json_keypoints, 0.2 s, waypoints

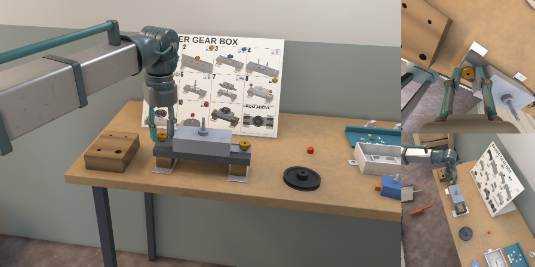R 705 -284 89, 0 0 -100, 57 -82 0, 33. Camera -53 -495 507, 87 13 -47, 16 -99 2
{"arm": {"points": [705.0, -283.7, 208.9, 690.2, -262.7, 88.7, 720.3, -305.8, 89.0]}}

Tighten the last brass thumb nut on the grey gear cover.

{"arm": {"points": [704.8, -284.1, 209.0, 680.2, -276.4, 88.9, 730.3, -292.3, 89.1]}}
